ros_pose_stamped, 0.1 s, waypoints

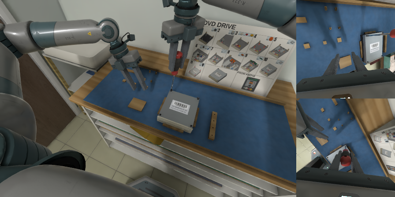R 564 96 198, 1 -1 -100, 74 -67 2, 33. L 506 238 79, -1 -40 -92, -2 -92 40, 50. Camera 126 32 510, 59 25 -77, 39 -92 0
right_pose: {position: {x: 0.5640, y: 0.0964, z: 0.1975}, orientation: {x: 0.913, y: 0.408, z: 0.002, w: 0.008}}
right_gripper: {position: 0.0327}
left_pose: {position: {x: 0.5057, y: 0.2383, z: 0.0790}, orientation: {x: 0.979, y: -0.012, z: -0.002, w: 0.205}}
left_gripper: {position: 0.0502}

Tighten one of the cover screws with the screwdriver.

right_pose: {position: {x: 0.5647, y: 0.0952, z: 0.1949}, orientation: {x: 0.914, y: 0.406, z: -0.002, w: 0.010}}
right_gripper: {position: 0.0227}
left_pose: {position: {x: 0.5061, y: 0.2384, z: 0.0780}, orientation: {x: 0.979, y: -0.012, z: -0.002, w: 0.205}}
